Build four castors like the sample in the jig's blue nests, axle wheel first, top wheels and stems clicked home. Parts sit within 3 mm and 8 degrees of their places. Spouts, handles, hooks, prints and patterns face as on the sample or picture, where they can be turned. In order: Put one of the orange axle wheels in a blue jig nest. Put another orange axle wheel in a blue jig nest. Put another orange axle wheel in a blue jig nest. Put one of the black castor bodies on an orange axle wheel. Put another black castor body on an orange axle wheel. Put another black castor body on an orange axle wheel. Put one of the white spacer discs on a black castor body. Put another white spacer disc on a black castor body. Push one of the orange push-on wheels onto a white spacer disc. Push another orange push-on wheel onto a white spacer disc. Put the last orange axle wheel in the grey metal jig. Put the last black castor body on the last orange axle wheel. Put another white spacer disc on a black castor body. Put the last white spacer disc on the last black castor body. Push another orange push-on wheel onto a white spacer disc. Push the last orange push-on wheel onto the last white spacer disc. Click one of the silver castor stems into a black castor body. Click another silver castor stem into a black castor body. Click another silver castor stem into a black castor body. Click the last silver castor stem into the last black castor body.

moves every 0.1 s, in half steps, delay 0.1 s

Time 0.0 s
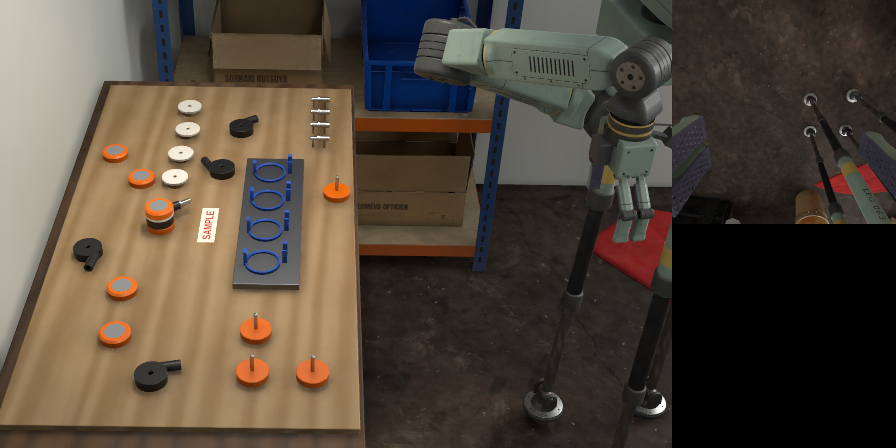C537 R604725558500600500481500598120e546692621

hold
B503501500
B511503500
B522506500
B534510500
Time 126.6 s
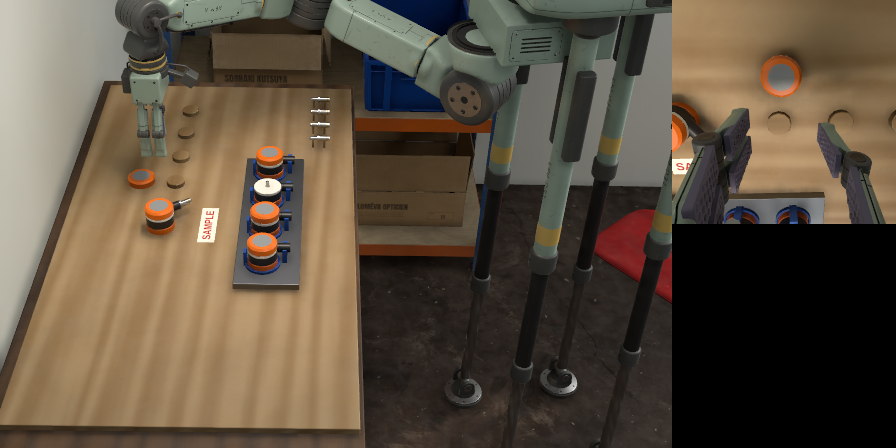C537 R418753648502600500503500600059e488708701

R476528499
R491518500
hold
hold
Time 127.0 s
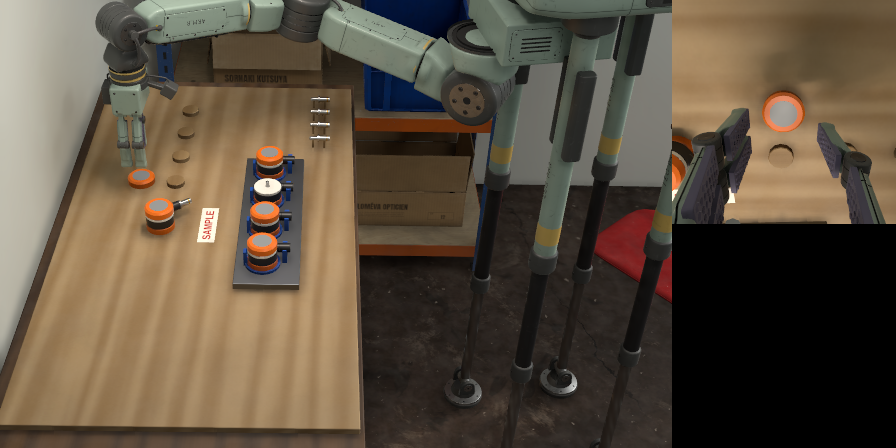C537 R410758647501600500503500600059e485711696

hold
R500514500
R503530499
R503548499
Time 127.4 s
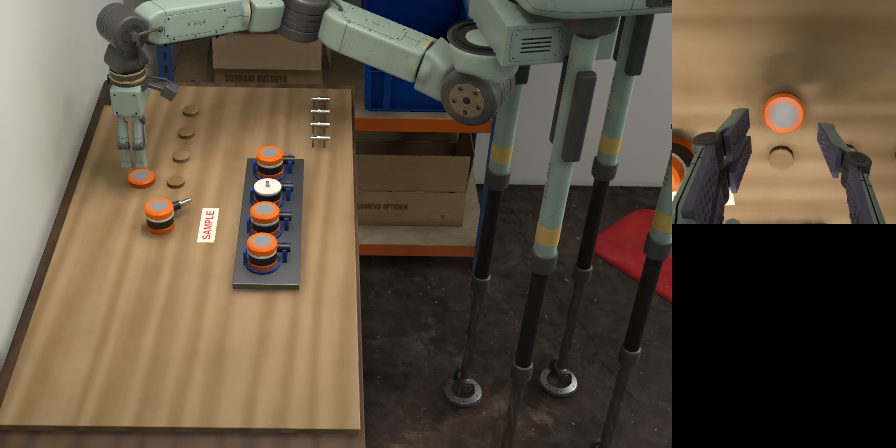C537 R410759647500600500503500600059e485712696

R503558499
R503550499
R502532501
R500514500
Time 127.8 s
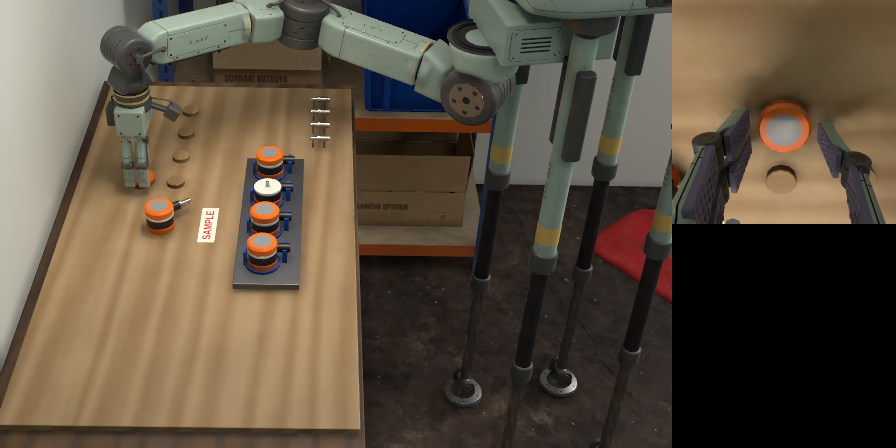C537 R411770647500600500503500600059e485717698

hold
hold
R500500500500500500460
R500500500500500500460
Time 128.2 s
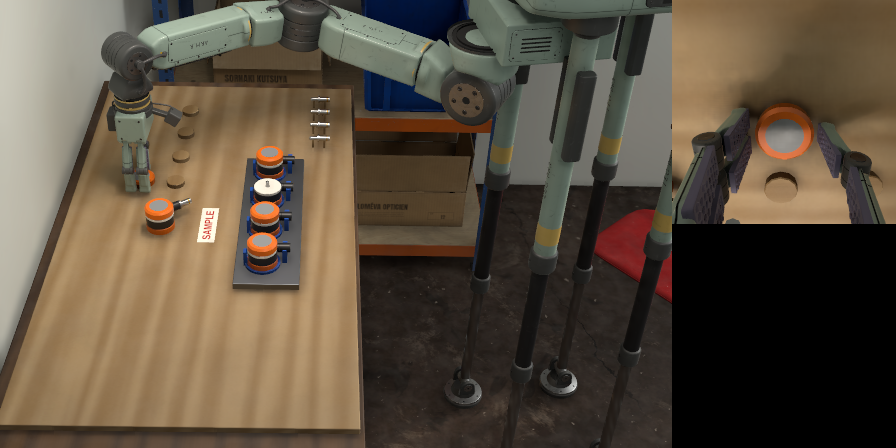C537 R411772647500600500503500600059e485718699

R500500500500500500460
R500500500500500500460
R500500500500500500460
R500500500500500500490
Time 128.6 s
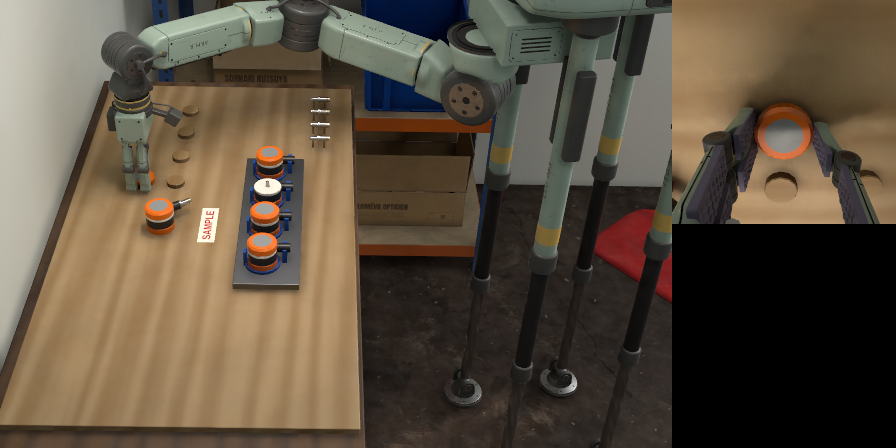C537 R411772647500600500503500600048e485718699

R500500500500500500490
R500500500500500500490
hold
hold
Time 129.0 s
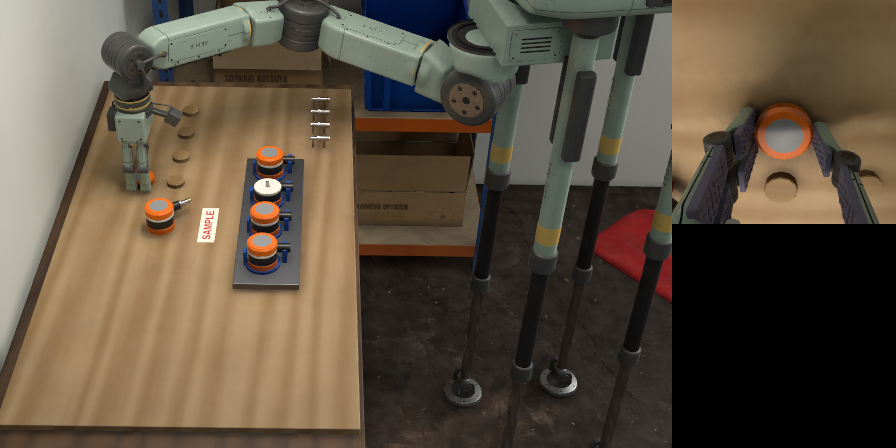C537 R411772647500600500503500600048e485718699

R500486500
R502466501
R507434499
R519416493
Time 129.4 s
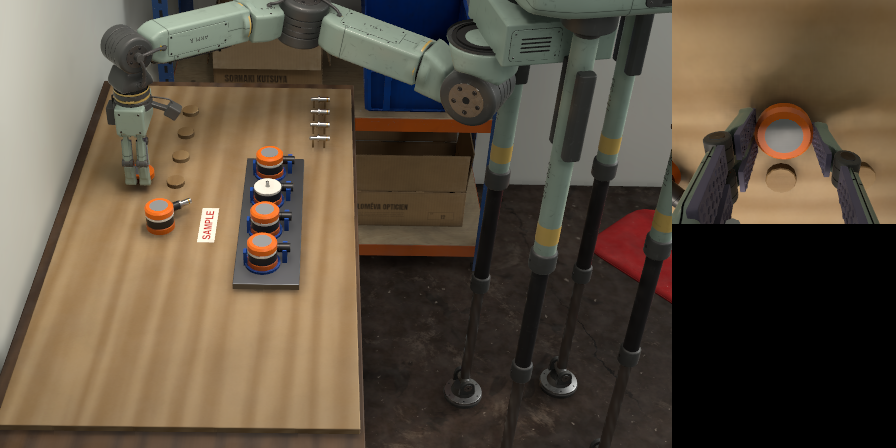C537 R411767647500600500503500600047e485716698

R547420485
R578444477
R596474471
R604492468e530480543
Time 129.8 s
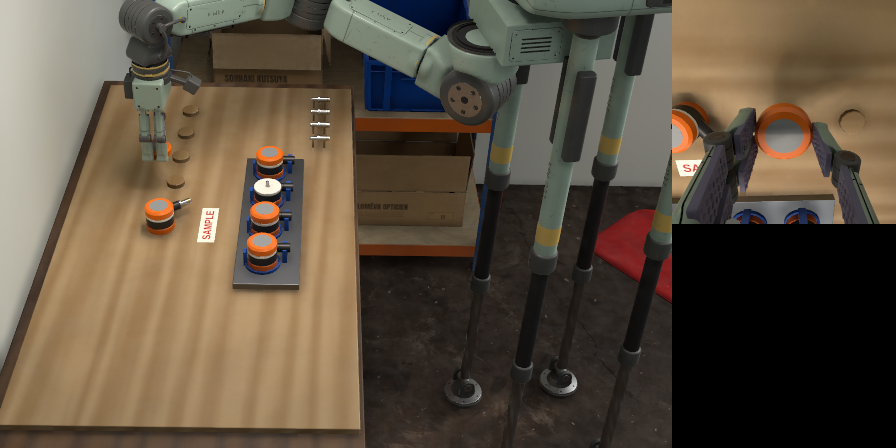C537 R423752643499600500503500600047e489708702

R610500466
R610500466
R610502466
R609502468
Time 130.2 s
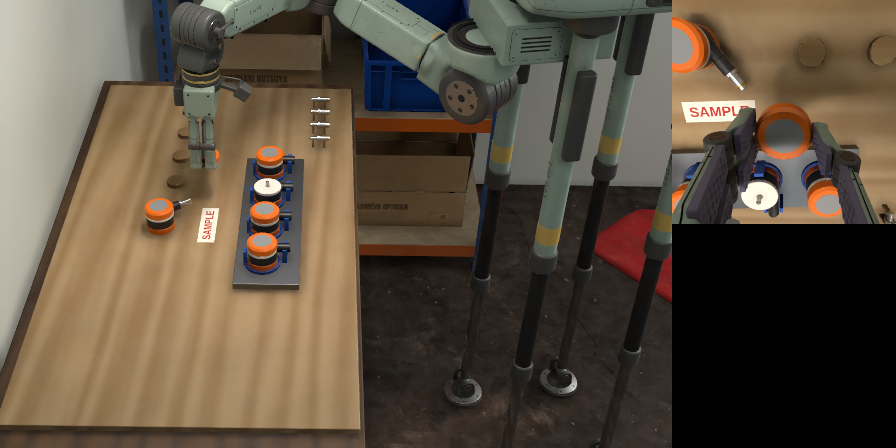C537 R446752636499600500503500600047e495704710

R607502467
R597500469
R571502477
R547502485
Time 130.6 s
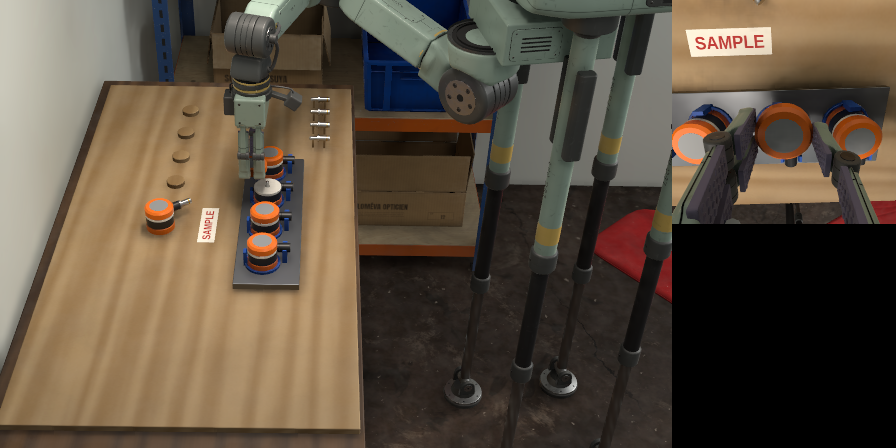C537 R467752630499600500503500600047e498701714

R520502494
hold
R501500498
hold
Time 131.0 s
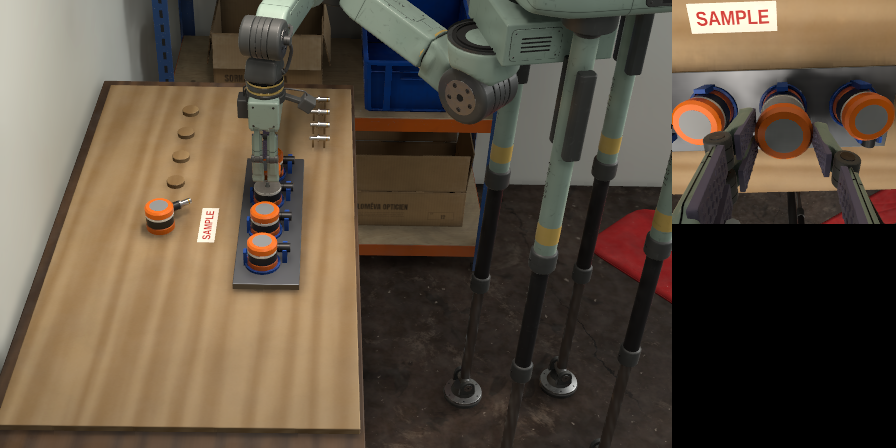C537 R471752628500600500503500600047e499701714

R500502500
R500510500
R503520499
R503524499
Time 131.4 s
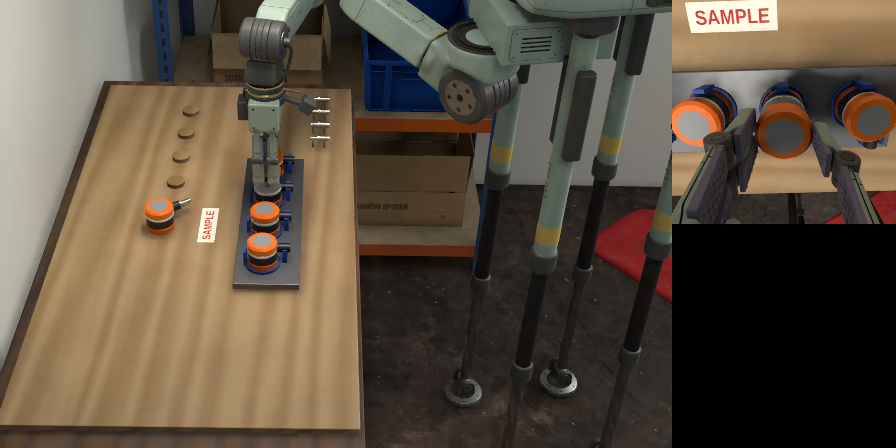C537 R471754628500600500503500600047e499701714

R500522500
R500520500
R500518500
R500518500
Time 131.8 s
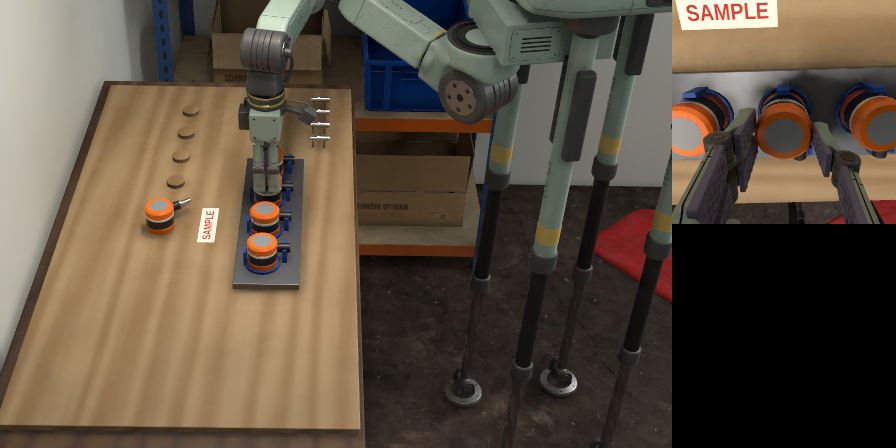C537 R472758628500600500503500600047e498703714

R500516500
R500520500
R500524500
hold
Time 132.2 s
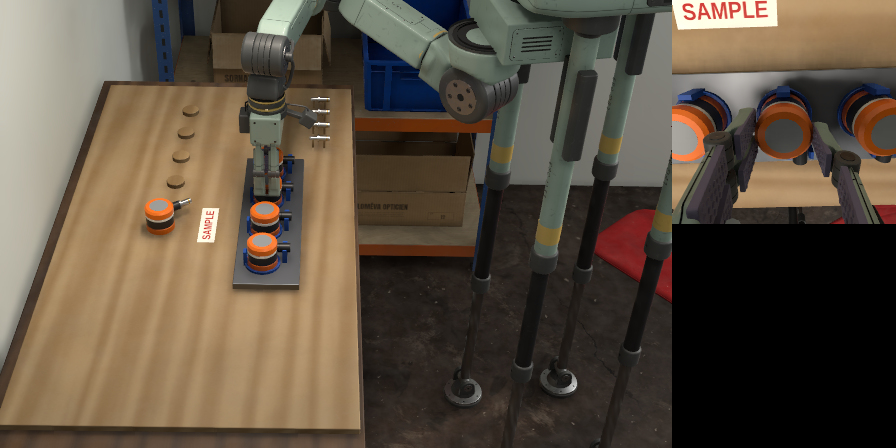C537 R472760628500600500503500600047e498704715

hold
R500512500
R500502500501500498511
R500500500
hold
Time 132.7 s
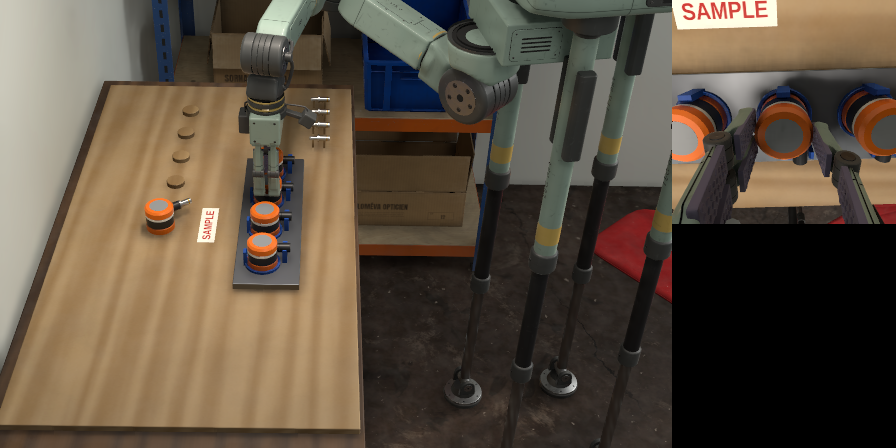C537 R472760628500600500503500600049e498704714

hold
R500498500
R500486500
R502474505
